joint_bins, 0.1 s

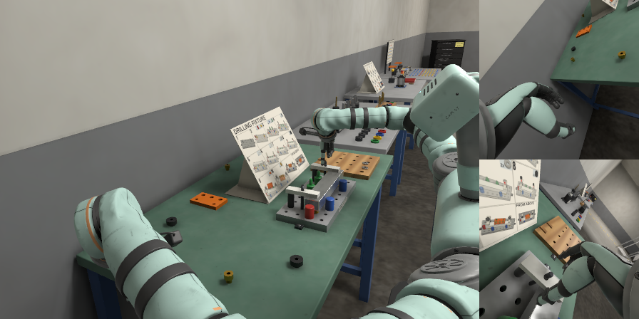R joints 91 93 -76 94 112 -124 152, 513 -521 123, 2 1 -100, 1 -100 -1, 52, tips 13 -3 105, 16 83 106, 4 41 82. L joints 76 90 -44 85 130 -83 10, 571 397 193, 0 0 -100, -86 50 0, 40, tips 13 -13 105, 20 -66 105, 6 -66 105. Torso joints 175. Base. Camera 149 703 589, 49 -80 -34, -86 -51 -4

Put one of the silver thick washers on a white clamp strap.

128 128 128 128 128 128 128 192 128 128 128 128 128 128 128 127 127 128 128 128 128 128 128 128 128 128 128 128 128 128 128 128 128 128 128 128 128 128
